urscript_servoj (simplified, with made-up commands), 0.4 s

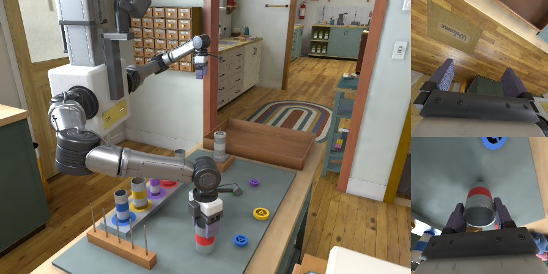R joints 94 57 -108 79 -85 76 -26, 577 -445 918, 0 0 -100, 74 -67 0, 54. L joints -8 89 35 113 100 -115 24, 345 517 1135, 0 0 -100, 0 -100 0, 94. Torso joints 459. Base. Camera 729 -1152 1513, -19 90 -40, 98 21 0
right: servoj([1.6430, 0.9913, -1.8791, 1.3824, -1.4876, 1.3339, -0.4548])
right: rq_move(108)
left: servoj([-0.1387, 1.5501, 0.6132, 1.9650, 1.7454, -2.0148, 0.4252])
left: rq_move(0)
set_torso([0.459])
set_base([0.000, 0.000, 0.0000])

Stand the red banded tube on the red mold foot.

right: servoj([1.7266, 1.0422, -1.8672, 1.6792, -1.5134, 1.4013, -0.2100])
right: rq_move(122)
left: servoj([-0.1386, 1.5515, 0.6132, 1.9646, 1.7466, -2.0141, 0.4254])
set_base([0.000, 0.000, -0.0002])
